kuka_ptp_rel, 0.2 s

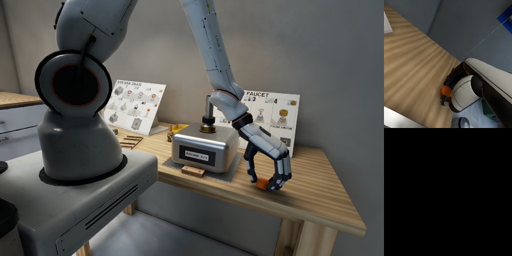R joints 37 22 132 -97 33 126, 400 -347 852, 0 -3 -100, 0 -100 3, 31, tips 21 39 176, 30 91 178, 6 90 178, -18 86 173, -39 89 155. Torso joints 553. Base. Camera -200 -336 1181, 88 36 -29, 39 -92 5

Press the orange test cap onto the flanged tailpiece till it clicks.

PTP_REL {A1 -0.05, A2 -4.42, A3 0.26, A4 7.43, A5 0.51, A6 -8.71}
GRIP(15.5)
